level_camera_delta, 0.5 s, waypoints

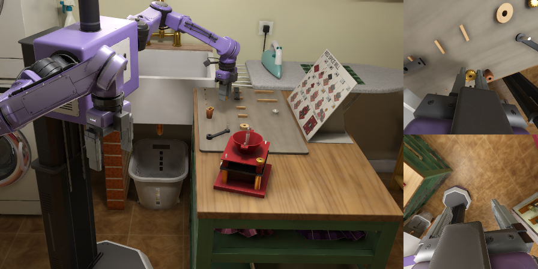R -183 542 883, 0 100 0, -53 0 -85, 94. L 129 755 1725, 0 100 0, -58 0 -82, 24. Base. Camera 851, 2 48 88, 100 -4 0

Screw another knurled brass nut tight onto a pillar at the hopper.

R500500500500500500500 L518463323499427500476 B500500500
